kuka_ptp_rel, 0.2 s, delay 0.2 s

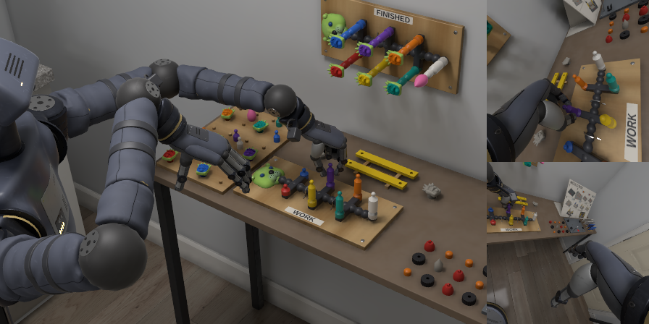R joints 125 36 -81 117 92 -97 81, 432 -88 324, 0 0 -100, 100 0 0, 96, tips 15 -12 123, 21 106 124, 4 106 125, -13 107 122, -28 104 102. L joints 82 42 -80 79 60 -62 41, 695 250 72, 2 -1 -100, -100 0 -2, 7, tips 15 -31 124, 16 -61 125, 7 -45 62, -10 -43 56, -22 -41 51. Torso joints 585. Base. Camera 485 -1261 1205, 1 81 -58, 100 -5 -7

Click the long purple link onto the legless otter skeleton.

R: PTP_REL {A1 -0.08, A2 -0.16, A3 -0.09, A4 -0.21, A5 -0.09, A6 0.04, A7 -0.08}
L: PTP_REL {A1 0.53, A2 -0.41, A3 0.35, A4 -0.80, A5 0.74, A6 -0.81, A7 -0.84}
L: GRIP(14.3)
L: SET_index({index_x 0.2, index_y -1.0, index_z 0.0})
L: SET_middle({middle_x -0.5, middle_y 0.7, middle_z 4.0})
L: SET_ring({ring_x 0.1, ring_y 0.9, ring_z 3.4})
L: SET_little({little_x -0.3, little_y 0.8, little_z 3.9})
